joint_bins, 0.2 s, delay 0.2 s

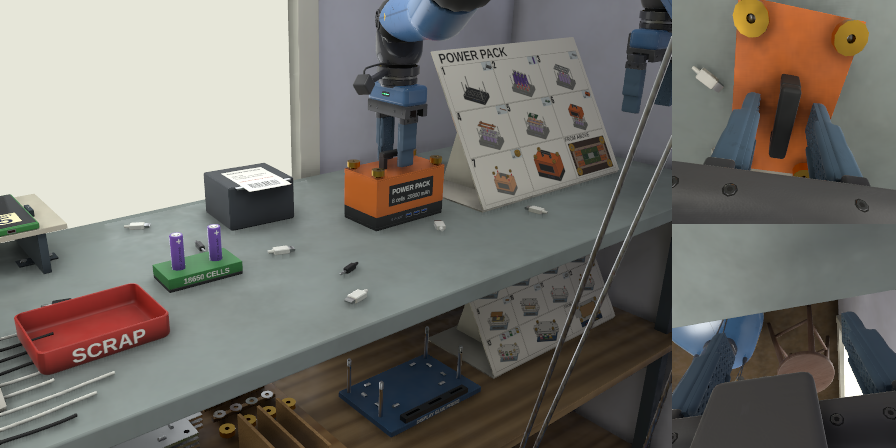R joints 40 2 113 0 -115 -40, 351 -443 189, 0 0 -100, 0 -100 0, 94. L joints -29 38 44 0 -82 -61, 571 -57 107, 0 0 -100, 100 0 0, 40. Torso joints 830. Base. Camera -272 706 417, 75 -56 -36, -60 -80 0

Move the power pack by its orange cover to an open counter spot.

128 128 128 128 128 128 255 128 128 128 128 128 128 1 128 128 128 128
